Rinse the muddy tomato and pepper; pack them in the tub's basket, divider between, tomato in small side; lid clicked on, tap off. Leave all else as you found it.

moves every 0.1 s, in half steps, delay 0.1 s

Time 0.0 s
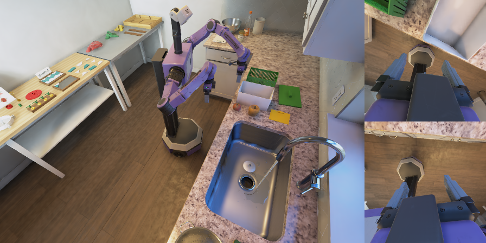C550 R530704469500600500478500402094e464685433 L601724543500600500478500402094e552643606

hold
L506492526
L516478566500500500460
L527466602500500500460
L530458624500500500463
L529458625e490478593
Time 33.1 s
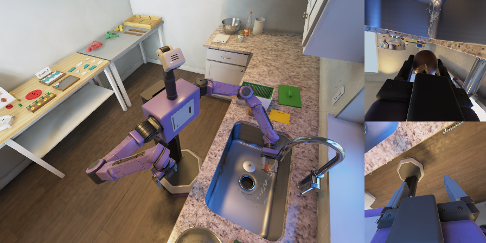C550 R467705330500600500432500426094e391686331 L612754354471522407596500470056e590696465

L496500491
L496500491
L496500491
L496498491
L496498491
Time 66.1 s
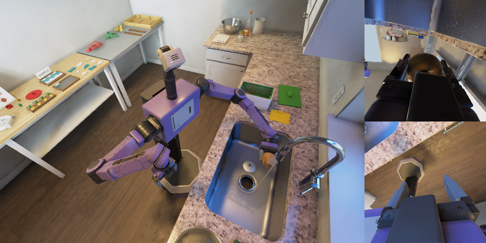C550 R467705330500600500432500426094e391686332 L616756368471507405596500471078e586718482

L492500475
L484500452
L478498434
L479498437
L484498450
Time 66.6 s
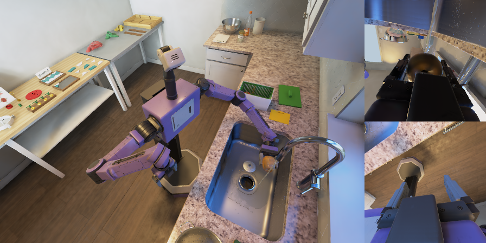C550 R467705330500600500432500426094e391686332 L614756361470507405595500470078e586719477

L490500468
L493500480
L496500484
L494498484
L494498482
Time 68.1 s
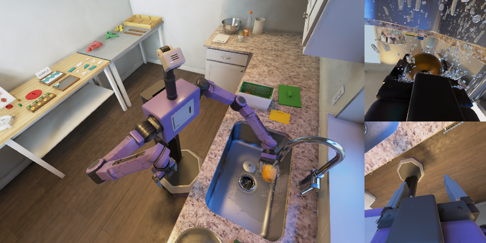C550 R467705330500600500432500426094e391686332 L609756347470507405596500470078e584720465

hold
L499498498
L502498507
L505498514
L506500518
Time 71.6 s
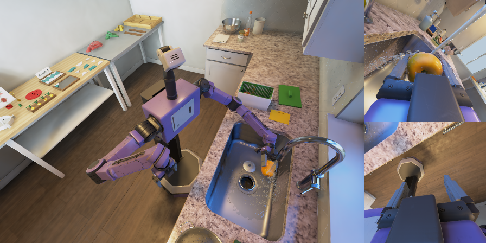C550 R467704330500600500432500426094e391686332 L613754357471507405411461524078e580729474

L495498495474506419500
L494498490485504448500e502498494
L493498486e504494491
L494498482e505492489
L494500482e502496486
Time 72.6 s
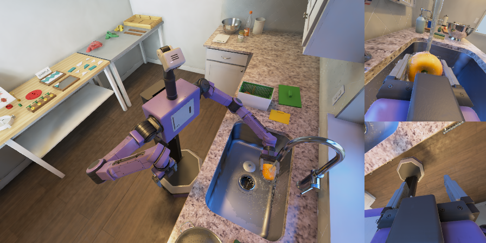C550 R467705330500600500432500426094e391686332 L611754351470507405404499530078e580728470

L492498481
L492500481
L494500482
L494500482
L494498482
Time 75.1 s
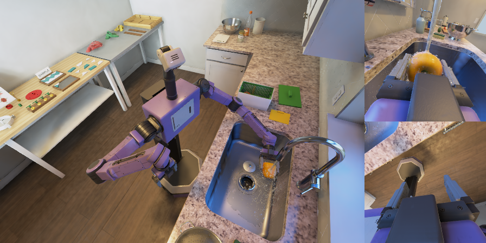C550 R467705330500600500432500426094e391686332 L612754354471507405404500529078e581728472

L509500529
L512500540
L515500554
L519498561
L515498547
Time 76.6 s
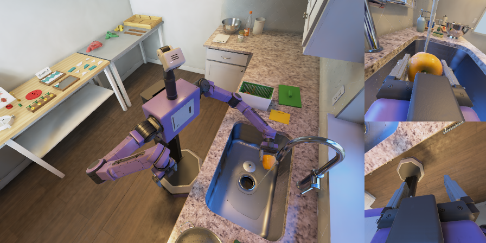C550 R467705330500600500432500426094e391686332 L615754366471507405404500529078e582727482

hold
hold
hold
hold
hold
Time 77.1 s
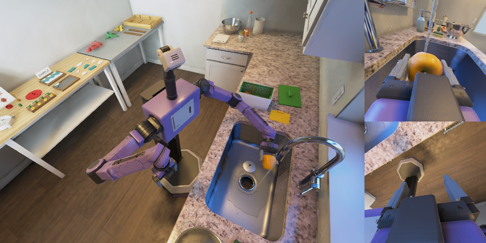C550 R467705330500600500432500426094e391686332 L615754366471507405404500529078e582727482

hold
hold
hold
hold
hold
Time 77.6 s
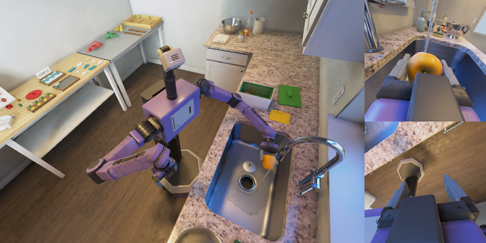C550 R467705330500600500432500426094e391686332 L615754366471507405404500529078e582727482

hold
hold
hold
hold
hold
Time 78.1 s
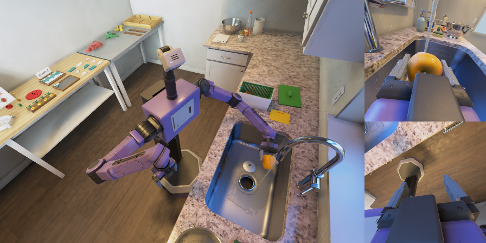C550 R467705330500600500432500426094e391686332 L615754366471507405404500529078e582727482

hold
hold
hold
hold
hold
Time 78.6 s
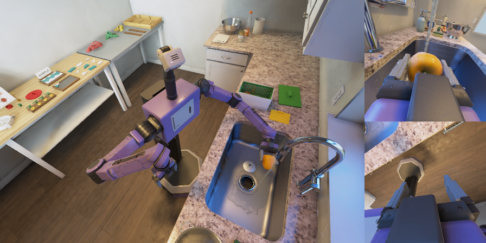C550 R467705330500600500432500426094e391686332 L615754366471507405404500529078e582727482

hold
hold
hold
hold
hold
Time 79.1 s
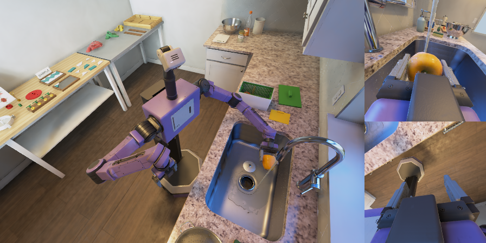C550 R467705330500600500432500426094e391686332 L615754366471507405404500529078e582727482

hold
hold
hold
hold
hold
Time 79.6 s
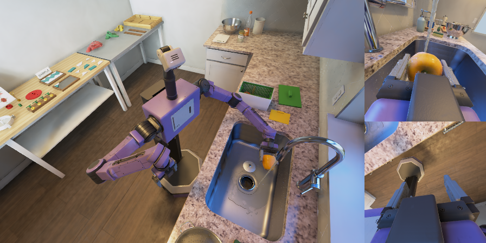C550 R467705330500600500432500426094e391686332 L615754366471507405404500529078e582727482

hold
hold
hold
hold
hold
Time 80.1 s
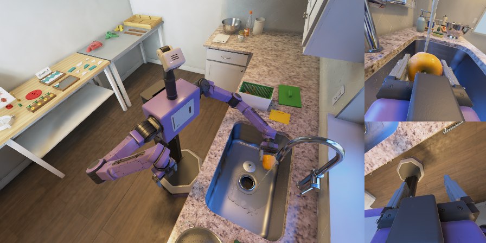C550 R467705330500600500432500426094e391686332 L615754366471507405404500529078e582727482

hold
hold
L481468534512510495500
L463436571525518492500e523436587
L454410604536522489500e525404618
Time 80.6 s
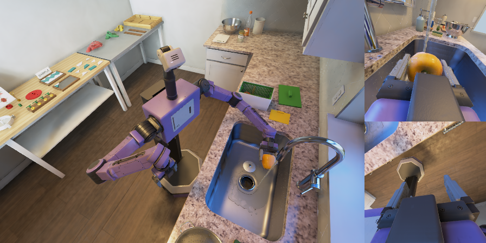C550 R467705330500600500432500426094e391686332 L614752368469510405405500531078e582726483

L454408620542522490500e515394618
L466412630548516492500e502392610
L479420635551508493500
L497428640553500493500
L508434645555492494500
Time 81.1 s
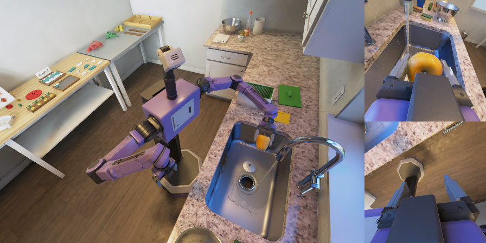C550 R467705330500600500432500426094e391685332 L607734394461541417409494540078e584706508

L519440650555486494500
L526446652555478496500
L537452652552472497500
L542456654550466497500
L546460655548460498500
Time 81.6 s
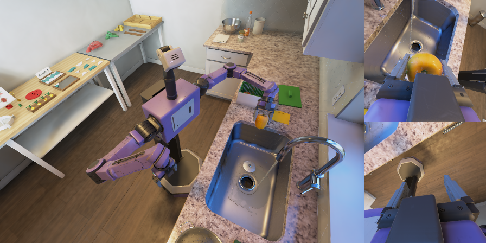C550 R467705330500600500432500426094e391686332 L612722424473570434404485523078e576691525

L550464658548456498500
L552470658545450501500e452472541
L554474659543446501500
L556478657539442502500
L558480658537438501500
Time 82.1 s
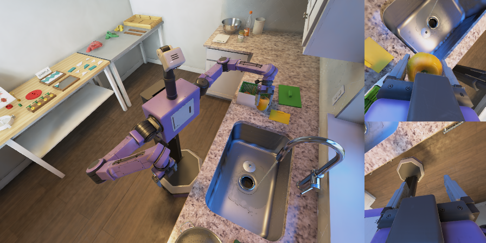C550 R467704330500600500432500426094e391685332 L622715457492588454403483484078e566685535

L562486659535432501500
L564490657534428503500
L566496652532426502500e486480507
L566502641530424504500
L568510627528422503500
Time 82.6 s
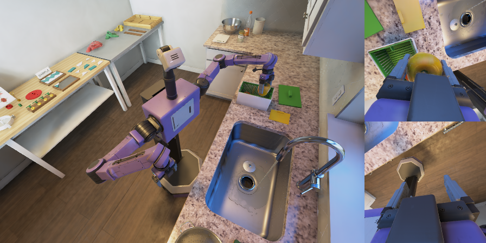C550 R467705330500600500432500426094e391686332 L635713489508597476423491437078e559681540

L567512608524424502500e522510485
L549512575516444502500
L530506543
hold
hold
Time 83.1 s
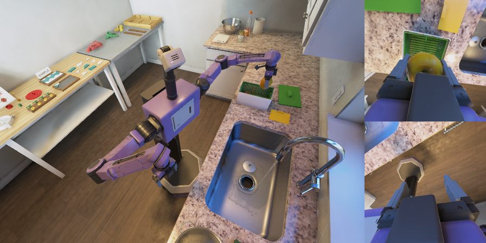C550 R468704330500600500432500426094e391686332 L646715507512599493455499411078e562681538

hold
hold
hold
hold
hold
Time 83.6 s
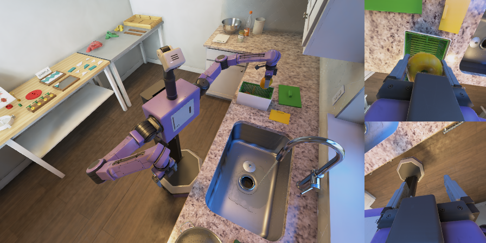C550 R467705330500600500432500426094e391686332 L646715507512599493455499411078e562682537

hold
hold
hold
hold
hold
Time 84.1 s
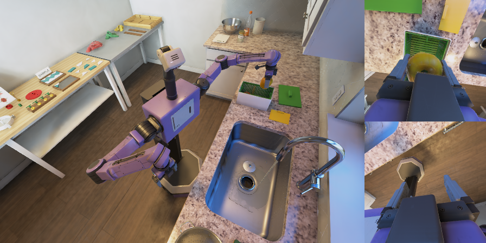C550 R467705330500600500432500426094e391686332 L646715507512599493455499411078e562682537

hold
hold
hold
hold
hold
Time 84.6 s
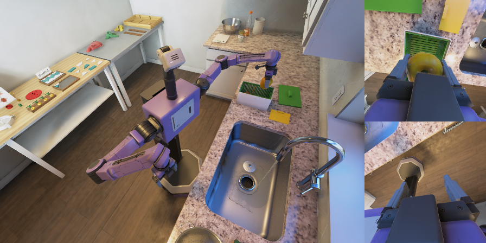C550 R467705330500600500432500426094e391686332 L646715507512599493455499411078e562682537

hold
hold
hold
hold
hold
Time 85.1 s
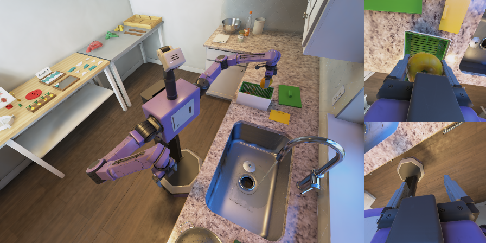C550 R467705330500600500432500426094e391686332 L646715507512599493455499411078e562682537

hold
hold
hold
hold
hold
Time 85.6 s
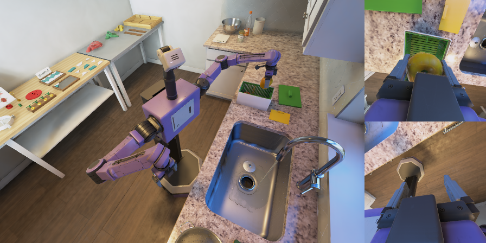C550 R467705330500600500432500426094e391686332 L646715507512599493455499411078e562682537

hold
hold
hold
hold
hold
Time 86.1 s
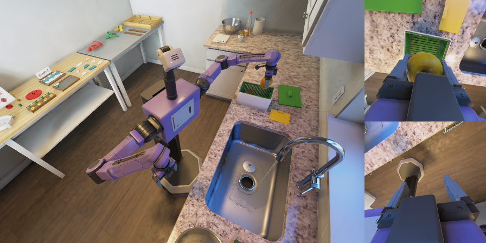C550 R467705330500600500432500426094e391686332 L646715507512599493455499411078e562682537

hold
hold
hold
hold
hold
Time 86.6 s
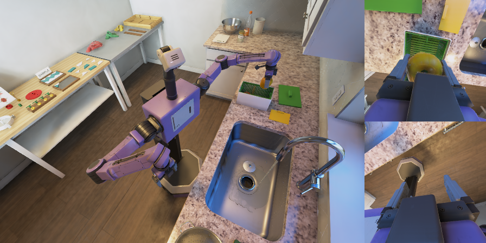C550 R467705330500600500432500426094e391686332 L646715507512599493455499411078e562682537

hold
hold
hold
hold
hold
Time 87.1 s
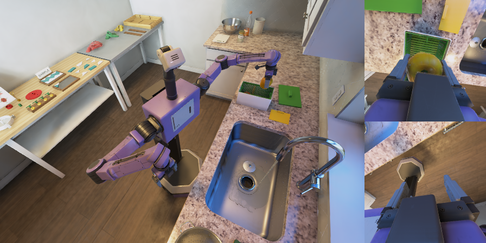C550 R467705330500600500432500426094e391686332 L646715507512599493455499411078e562682537

hold
hold
hold
hold
hold
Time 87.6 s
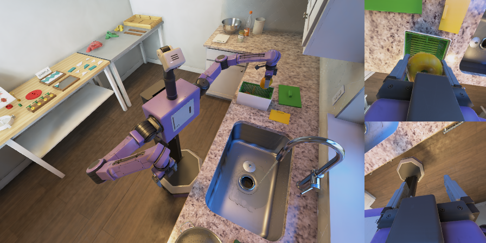C550 R467705330500600500432500426094e391686332 L646715507512599493455499411078e562682537

hold
L500536500
L500572500
L500606500
L499616502
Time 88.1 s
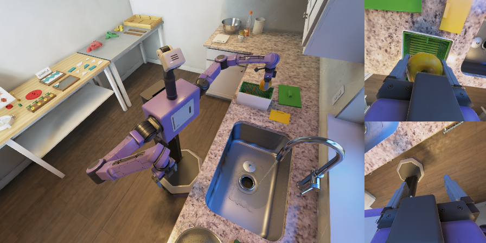C550 R467705330500600500432500426094e391686332 L646722507512599493455499411078e562682538

L499618502
L498614501
L498594499501500498500
L498570499
L500542500
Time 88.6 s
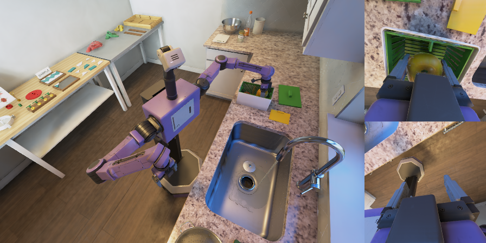C550 R467705330500600500432500426094e391686332 L646745507512599494455500411078e561683539

L500524500500500500517
L500510500
hold
hold
hold
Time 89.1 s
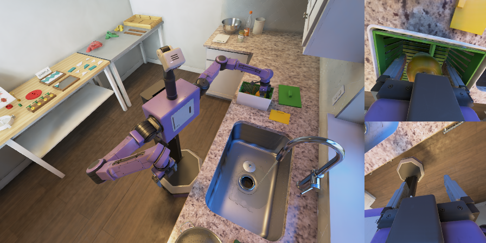C550 R467705330500600500432500426094e391686332 L646749507512599494455500411094e561683539

hold
hold
hold
hold
hold
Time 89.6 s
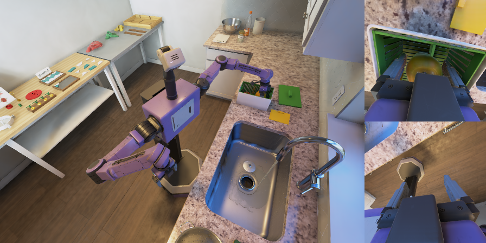C550 R467705330500600500432500426094e391686332 L646749507512599494455500411094e561683539

hold
hold
hold
hold
hold
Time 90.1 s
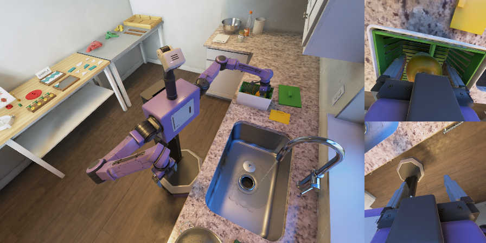C550 R467705330500600500432500426094e391686332 L646749507512599494455500411094e561683539

hold
hold
hold
hold
hold
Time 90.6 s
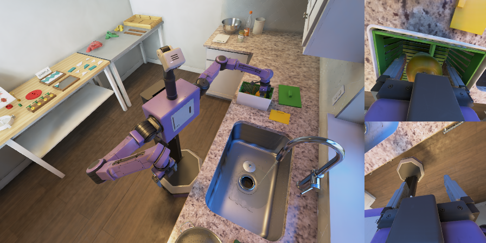C550 R467705330500600500432500426094e391686332 L646749507512599494455500411094e561683539

hold
hold
hold
hold
hold
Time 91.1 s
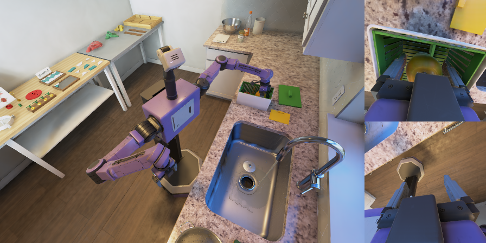C550 R467705330500600500432500426094e391686332 L646749507512599494455500411094e561683539

hold
hold
hold
hold
hold
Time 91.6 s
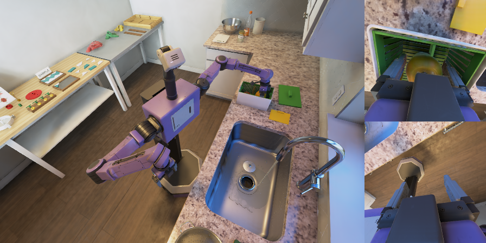C550 R467705330500600500432500426094e391686332 L646749507512599494455500411094e561683539

hold
hold
hold
hold
hold
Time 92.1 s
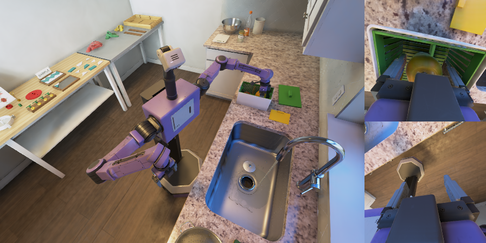C550 R467705330500600500432500426094e391686332 L646749507512599494455500411094e561683539

hold
hold
hold
hold
hold
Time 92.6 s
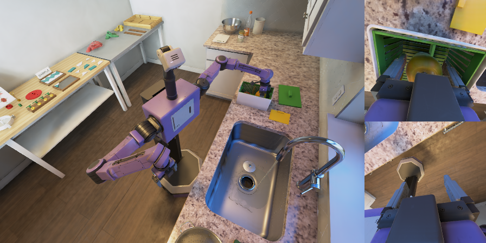C550 R467705330500600500432500426094e391686332 L646749507512599494455500411094e561683539

hold
hold
hold
L500458500
L500414500
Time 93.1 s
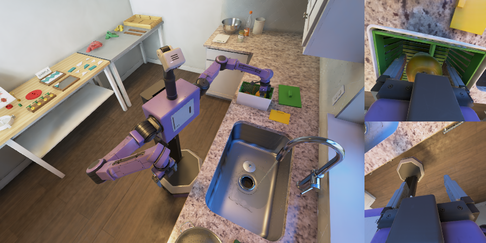C550 R467705330500600500432500426094e391686332 L646749507512599494455500411094e561683539

L500376500
L496370501
L483384502498504493500e483482510
L468408502493508486493
L445450496485514479500
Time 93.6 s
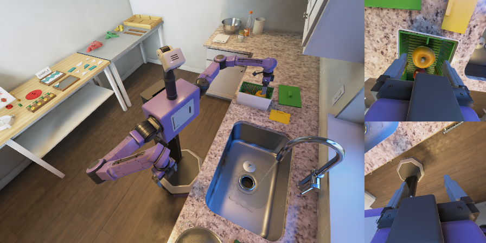C550 R467705330500600500432500426094e391685332 L644724507516598492453500412087e557681541

L429484488477518475493
L438504486480514482500
L459508489486508490493
L483506494
L497506497498502501497
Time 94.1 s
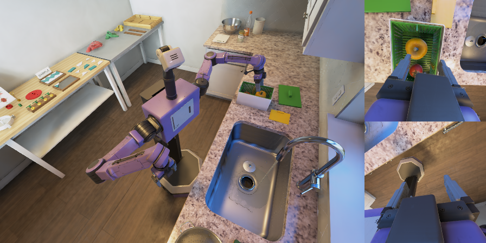C550 R467704330500600500432500426094e391685331 L634722505526595480446497416073e543679547

hold
L500500500500500500500
hold
hold
L500500500
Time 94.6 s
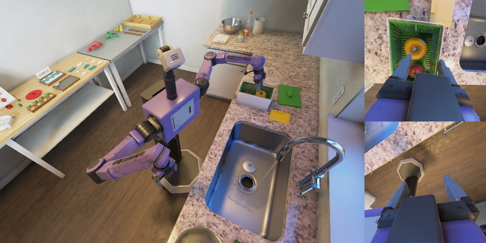C550 R467705330500600500432500426094e391686332 L633723505526594480446496416070e542679548

hold
B499500497
B496500491
B493500484
B490500476
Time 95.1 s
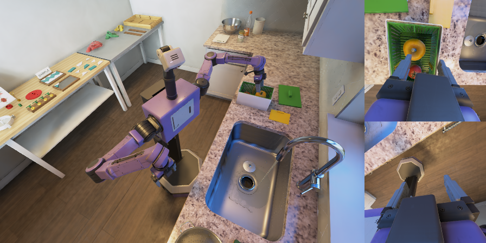C550 R465705330500600500431500427094e390686333 L634723503525595479445496417070e543679548

R496500501 L498498499 B487500469
B484501463
L499500498 B482501457
B480501451
B477501446
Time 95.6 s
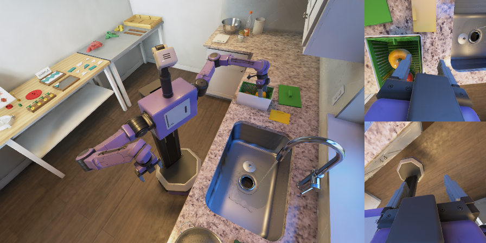C550 R445705337500600500423500437094e372686347 L634723486522594476435496424070e549679543

B474501440
R498498501 B472502434
L500498500 B470502429
B469502426
B467502424
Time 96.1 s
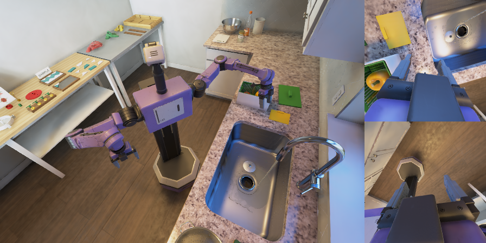C550 R411705355500600500410500456094e344686380 L630723457516595472419496441070e559679532

R499500502 B466503419
B464503416
L498500501 B463503415
B463503414
B463503411
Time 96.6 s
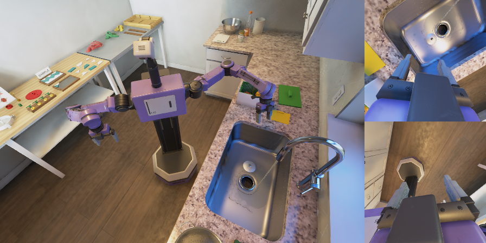C550 R375705389500600500401500484094e319686431 L614723422508595468406497467070e569679515

B462503411
B461503411
B462503411
B463504411
B463503414
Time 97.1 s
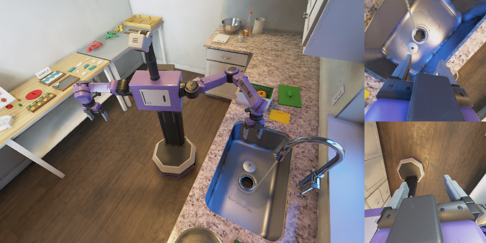C550 R349705436500600500401500516094e309686493 L586723391497594467400497499070e573679494

B464503417
B465503420
B467503421
B468503426
B470503431
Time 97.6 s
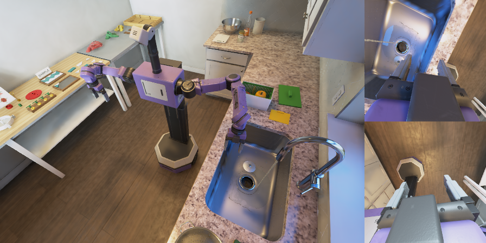C550 R340705484500600500410500545094e319686552 L553723372488594470404496528070e571679473

B472502435
L502500499 B474502441
B476502445
R501500498 L502500499 B478502449
B481502456
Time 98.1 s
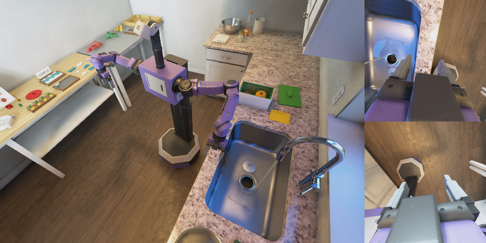C550 R343705521500600500423500563094e338686594 L526723364481594473413496549070e565679459

R499500498 B484502462
B487501469
R499500496 L501502498 B489501475
L502502501 B492501481
B495501486
